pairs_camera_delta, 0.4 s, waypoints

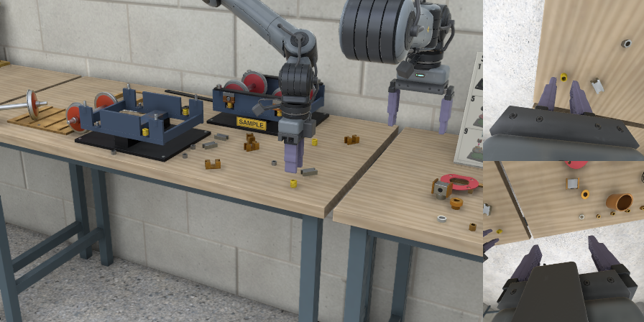R 365 -79 1281, 0 92 39, 88 18 -44, 94. L 124 9 1465, 0 92 38, 41 -35 84, 28. Base. Camera 638, 0 -92 -39

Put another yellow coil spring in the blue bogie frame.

R: position x=+0 y=+0 z=+0 | L: position x=+1 y=+35 z=+16 | base forward=+0 left=+0 turn_left=+0.0
